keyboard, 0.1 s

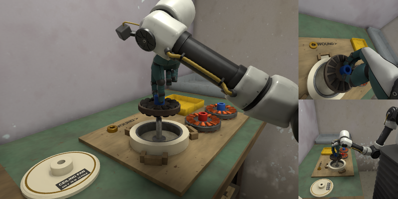R 25 147 522, 0 100 0, -8 0 100, 21, tips 14 28 124, 25 64 126, 6 64 125, -10 43 56, -22 42 51. Base. Camera 295, -1 29 96, 100 3 0

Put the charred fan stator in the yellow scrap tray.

> d6 w18 x15
